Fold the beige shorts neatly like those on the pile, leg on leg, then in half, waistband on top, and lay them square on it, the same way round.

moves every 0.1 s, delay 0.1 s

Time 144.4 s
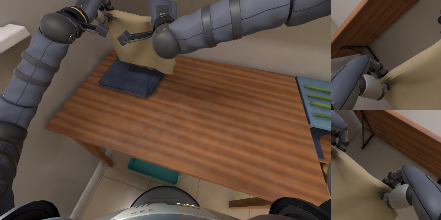C556 R494559381494567574495425566002t519542622i524561626m504558625r488554622l472555609e571515310 L452560395518566572483575436003t515459622i521441626m505441626r487446623l472446609e394588291

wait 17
R500500502 L500500503
R499500506 L499500506
R498500508501499500500 L498500507501499500500
R498500508 L498500508
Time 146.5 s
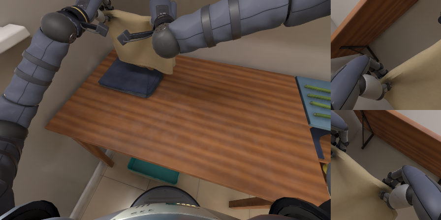C556 R494560383494567574494425566002t519542622i524561626m504558625r488554622l472555609e570516310 L451560396518566573483575436003t515459622i521441626m505441626r487446623l472446609e395588292

R498501509501499500500 L498500509
R498501510 L498500510501499500500
R497501510501499500500 L497501511502499499500
R497501511502499500500 L497501511
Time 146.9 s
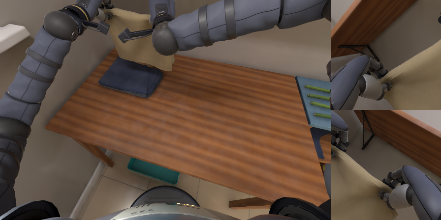C556 R493560388493566575494425565002t519542622i524561626m504558625r488554622l472555609e569518311 L450560401517565574484576437003t515459622i521441626m505441626r487446623l472446609e397588294

R498501512e500512505 L497501512501499500500
R498501512501499501500e502515506 L498501512502499500500
R498501513502499501500e499511504 L498502513
R498502514 L497502513501499500500
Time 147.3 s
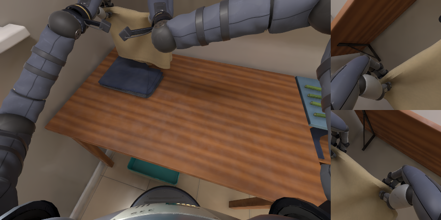C556 R492561393492564576493423564002t519542622i524561626m504558625r488554622l472555609e569522313 L449561406517564575485577438003t515459622i521441626m505441626r487446623l472446609e399588295

R497502514501499500500 L496501514502499499500
R496502514502498500500e498513505 L496501514502499499500
R497503514e500518506 L497503514502499500500
R498503514501499501500 L498503514502499500500
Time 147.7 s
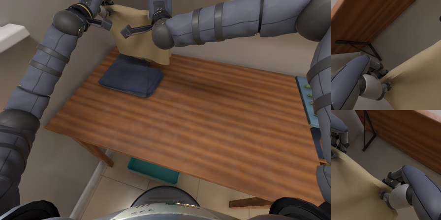C556 R491562399490563577492422562002t519542622i524561626m504558625r488554622l472555609e568526315 L448562412517562576487578439003t515459622i521441626m505441626r487446623l472446609e402587298

R497503514502499501500 L497503515501498500500
R496503514502498500500 L496502515501498500500
R496504514 L496503514502499499500
R497503515502499500500 L496504514
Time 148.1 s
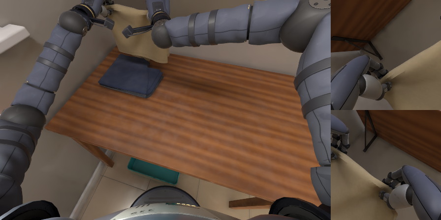C556 R489564407488561578491421560002t519542622i524561626m504558625r488554622l472555609e565533317 L446564420515561578488579440003t515459622i521441626m505441626r487446623l472446609e406586301

R497504515 L497504515502499500500
R497504514502499501500 L497503515
R498504514e492507501 L497504514501499500500
R497504514502499500500e490507501 L497504513502499500500
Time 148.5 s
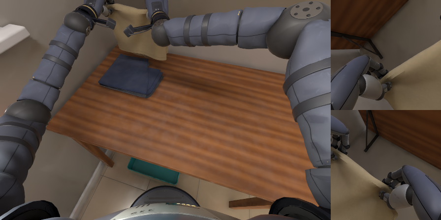C556 R487566414487559580491419558002t519542622i524561626m504558625r488554622l472555609e561537318 L445566427514559579489581442002t515459622i521441626m505441626r487446623l472446609e409584304

R497504513e490507501 L497504513502499499500
R497505513501498500500 L496504514501498499500
R497504513 L497504513501498500500
R498505512502499501500 L498504512502499500500
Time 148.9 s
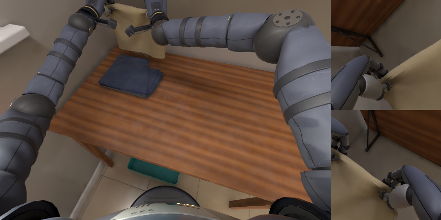C556 R486568419486558580490418557002t519542622i524561626m504558625r488554622l472555609e558540319 L444568433514558580490582443002t515459622i521441626m505441626r487446623l472446609e413582307

R498503512 L498504512
R498504511501499500500 L497504512501499500500
R497503510501499500500 L497504511501499500500
R498504510502499500500 L498504510501499500500
